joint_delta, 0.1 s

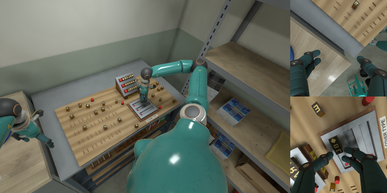R joints 81 95 -76 119 -86 74 81, 392 -363 912, 1 0 -100, -79 61 -1, 23, tips 0 -22 145, 12 22 147, -12 15 145. L joints 106 64 -79 88 -76 91 -113, 525 220 1032, 0 0 -100, -94 -33 0, 93, tips 0 56 145, 12 -54 147, -12 -54 147. Torso joints 463. Base. Camera 82 196 1657, 30 -59 -75, -80 -58 14

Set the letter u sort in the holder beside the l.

R518496514499516526506508t500497500i500502499m500507501 L500500500499500500499501t500500500i500499500m500499500 B500500500
